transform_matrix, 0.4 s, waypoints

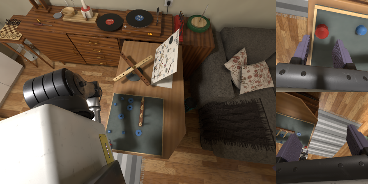R 545 -251 513, 0 0 -100, 0 -100 0, 94. L -29 86 79, 0 0 -100, 52 85 0, 48. Base. Head 66 68. Camera 183 52 907, 16 35 -92, 91 -41 0
right matrix: 1.000 0.000 0.001 0.545 0.000 -1.000 0.000 -0.251 0.001 0.000 -1.000 0.513; gripper: 0.094
left matrix: -0.854 0.520 0.002 -0.029 0.520 0.854 -0.001 0.086 -0.002 0.001 -1.000 0.079; gripper: 0.048
base: 0.000 0.000 0.000
head: 1.150 1.181

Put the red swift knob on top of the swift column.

right matrix: 1.000 0.000 0.001 0.546 0.000 -1.000 0.000 -0.251 0.001 0.000 -1.000 0.513
left matrix: -0.859 0.512 0.002 -0.028 0.512 0.859 0.000 0.085 -0.002 0.001 -1.000 0.031
head: 1.149 1.181
